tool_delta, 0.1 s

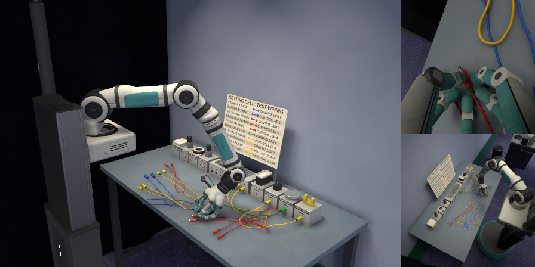R -1 906 1451, -62 79 0, 79 62 0, 22, tips 0 -20 147, 19 -6 147, 11 15 146, -12 14 146, -19 -6 146. Base. Camera 1748, 0 34 94, 100 0 0

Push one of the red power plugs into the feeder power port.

R500502505500500500501t500500500i500500500m500501501r500501501l500500500 B500500500
